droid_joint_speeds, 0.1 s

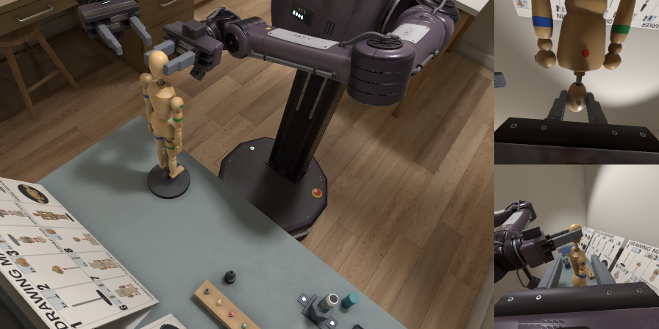R joints 53 84 -60 108 -1 51 81, 513 -205 359, 28 96 0, 96 -28 0, 50. L joints 101 3 -108 105 1 -107 -74, 541 -98 392, 98 9 19, -10 100 1, 32. Torso joints 721. Base. Camera 886 287 827, -52 -26 -81, -60 79 13

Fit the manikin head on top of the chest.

[0.00, 0.00, 0.00, 0.00, 0.00, 0.00, 0.00, 0.54, -0.01, -0.02, -0.05, -0.01, 0.00, -0.02, 0.05, 0.79, 0.000, 0.000, 0.000, 0.00]
